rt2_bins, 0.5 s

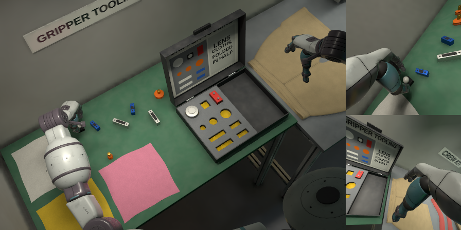R 705 -201 328, 0 0 -100, 100 0 0, 119, tips 21 -14 152, 30 130 154, 6 130 155. L 859 673 65, 0 0 -100, -98 22 0, 46, tips 21 -25 153, 30 -92 154, 6 -91 154. Base. Camera -17 433 1490, 48 -10 -87, -27 -96 -4

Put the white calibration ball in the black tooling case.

0 128 128 128 128 128 128 0 128 128 128 128 128 128 128 128 128 128 128 114 128 128 128 156 128 127 128 128 128 128 128 129 128 128 128 128
